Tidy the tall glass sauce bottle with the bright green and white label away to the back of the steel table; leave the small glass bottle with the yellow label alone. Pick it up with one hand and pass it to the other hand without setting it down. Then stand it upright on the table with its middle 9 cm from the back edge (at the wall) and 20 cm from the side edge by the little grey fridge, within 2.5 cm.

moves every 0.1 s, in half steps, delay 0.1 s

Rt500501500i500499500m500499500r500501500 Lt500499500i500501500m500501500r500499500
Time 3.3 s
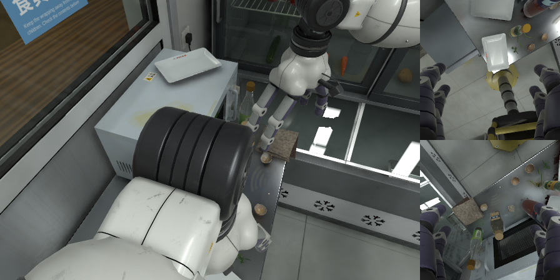C549 R556643392500600500420500440202t529383735i529616735m471616735r471384735e672580395 L496633286500600500580500560202t529617735i529383735m471383735r471617735e463569175

R513508505501498504500t500512500i500488500m500488500r500512500 L500496514t500488500i500512500m500512500r500488500
R533518515505496509500 L497488535
R556530527511492517500t500510499i500489499m500489499r500510499 L497482555501502501500t500490500i500511500m500511500r500489500
R568540535512488524500t500506499i500490499m500490499r500510499 L496478566506504503500t500494500i500511500m500511500r500489500
R573542533513486529500t500505500i500489500m500489500r500511500 L496478566511508503500t500495500i500511500m500511500r500489500
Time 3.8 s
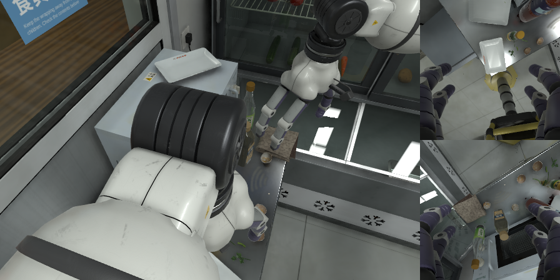C549 R563648396492600506423497436179t529397734i529602735m471602735r471398735e682584397 L496630294500600501581499559180t529603735i529398735m471398735r471603735e465569180

R570538533513488529500t500506500i500488500m500488500r500512500 L497480555521512505500t500495500i500511500m500511500r500489500
R564536530515488527500t500507500i500494500m500494500r500505500 L497486544527516505500t500493500i500504500m500504500r500496500e491500478
R559534527513488526500t500508500i500495500m500495500r500505500 L499486534528516507500t500492500i500504500m500504500r500496500
R556534527513488523500t500503500i500498500m500498500r500502500 L498488532528516507500t500492500i500504500m500504500r500496500
R553534530513488523500t500503501i500487501m500487501r500513501 L499490531530516505500t500501500i500507500m500507500r500493500
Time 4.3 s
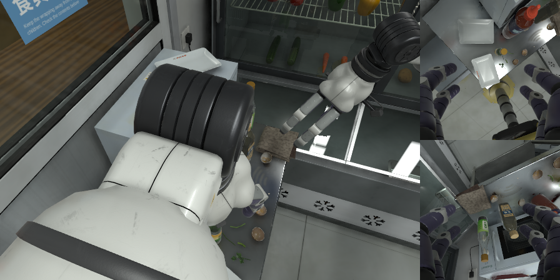C549 R579658404465592517433489426155t529408734i529589734m471589734r471411734e719608398 L495626308498598519587493548157t529592735i529410735m471410735r471591735e465569183

R547532527512490524500t500503500i500499500m500499500r500501500 L496492528528516504500t500502500i500500499m500500499r500499500
R547532527512490524500t500506501i500494501m500494501r500506501 L498490527527516502500t500499500i500503500m500503500r500497500
R544532530513490523500t500502500i500506500m500506500r500495500 L499490525525516504500t500488501i500514501m500514501r500486501
R541532530513490523500 L498494524525516504500t500498500i500501500m500501500r500499500
R540532531513490523500r500496499 L498494524525516504500t500500499i500495500m500495500r500505500
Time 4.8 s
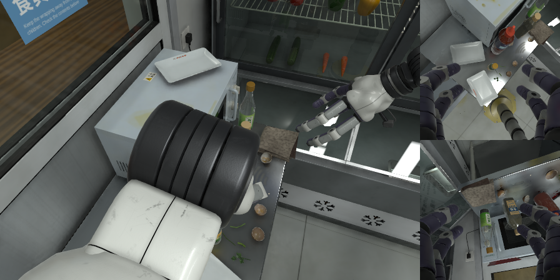C549 R590666412444580523445485418147t529413735i529585735m471585735r471415735e744642391 L495623317498591541594488532139t529585736i529421735m471421735r471579735e459574175

R538532535513488523500 L498492524525516504500r500509499
R535534544513488526500 L498492527528518504500
R529536552515488530500 L498492527530520502500
R517534556516488532500 L496494528531520504500
R494530561519488532500 L495494532531520504500
